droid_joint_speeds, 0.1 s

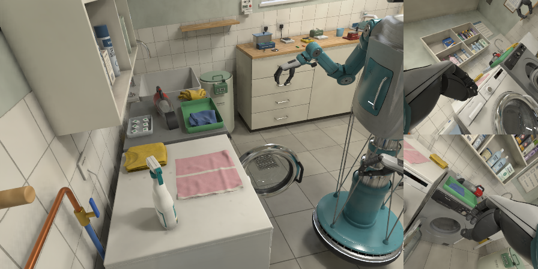R joints 6 29 4 135 22 -83 18, 446 -299 1023, 25 0 -97, 97 0 25, 24, tips 15 27 125, 21 66 125, 4 66 125. L joints -45 92 -38 119 -103 -71 154, 257 347 929, 65 -27 -71, -66 26 -71, 0, tips 15 -43 124, 21 -52 125, 4 -50 125. Torso joints 376. Base. Camera 677 1055 1555, 16 -83 -53, -99 -13 -10

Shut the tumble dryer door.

[-0.02, 0.00, 0.02, 0.02, 0.01, 0.00, 0.00, 0.75, 0.000, 0.000, 0.000, 0.000, 0.000, 0.000, 0.000, 0.000, 0.000, -0.01, 0.00, -0.01, 0.01, 0.00, -0.02, -0.02, 1.00, 0.000, 0.000, 0.000, 0.000, 0.000, 0.000, 0.000, 0.000, 0.000, 0.000, 0.044, -0.213, -0.35]
